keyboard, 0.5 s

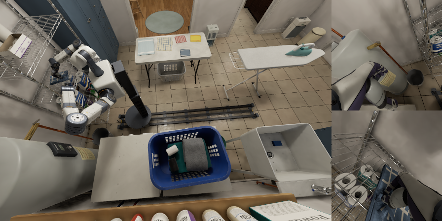R -1305 1014 890, 0 100 0, -97 0 -23, 0, tips 15 37 125, 16 52 126, 6 45 63, -10 43 56, -22 41 51. L -813 823 404, -1 100 0, 91 1 42, 80, tips 15 1 124, 21 -94 126, 4 -95 126, -12 -95 121, -27 -94 108. Base. Camera 2010, -3 92 40, 100 4 0

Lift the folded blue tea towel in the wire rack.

R> z16 thumb -3 -44 13 index -7 48 15 middle 0 -2 10 ring 0 -2 7 little 0 -2 7
